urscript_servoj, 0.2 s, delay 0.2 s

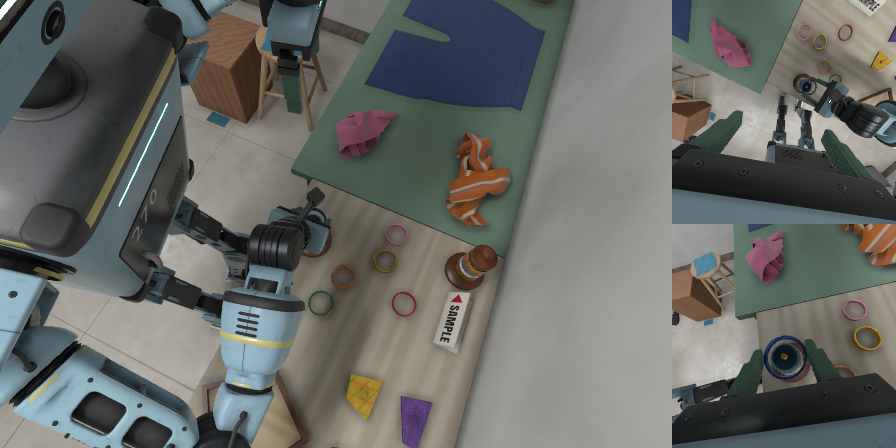R joints 75 26 -77 123 -125 65 15, 355 63 953, 14 62 -77, 98 -22 -1, 57. L joints 127 36 -64 114 -58 115 -91, 330 157 1258, 0 0 -100, 0 -100 0, 110. Torso joints 475. Base. Camera 434 -230 1641, -4 39 -92, 98 18 4
servoj([1.3153, 0.4464, -1.3496, 2.1477, -2.1815, 1.1315, 0.2662]) # right
rq_move(123) # right
servoj([2.2088, 0.6343, -1.1226, 1.9960, -1.0065, 2.0080, -1.5864]) # left
rq_move(0) # left
set_torso([0.475])
set_base([0.000, 0.000, 0.0000])

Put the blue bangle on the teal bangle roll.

servoj([1.3077, 0.4327, -1.3558, 2.1530, -2.2003, 1.1388, 0.2824]) # right
rq_move(146) # right
